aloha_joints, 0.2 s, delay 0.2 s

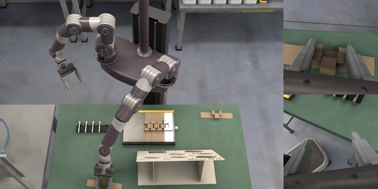R joints 65 -9 85 76 -138 -69 -157, 269 -308 115, 37 67 -64, 88 -48 0, 77. L joints -12 62 37 31 120 -23 82, 712 122 23, 64 21 -74, 31 -95 -1, 57. Torso joints 750. Base. Camera 1042 543 1775, -46 -24 -86, -43 90 -2
[-0.217, 1.085, 0.642, 0.544, 2.088, -0.403, 1.424, 0.60, 1.134, -0.150, 1.488, 1.321, -2.413, -1.204, -2.733, 0.82, 0.750, 0.000, 0.000, 0.000]

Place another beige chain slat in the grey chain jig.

[-0.220, 1.005, 0.659, 0.601, 2.102, -0.406, 1.407, 0.48, 1.135, -0.150, 1.488, 1.321, -2.414, -1.204, -2.734, 0.82, 0.750, 0.000, 0.000, -0.001]
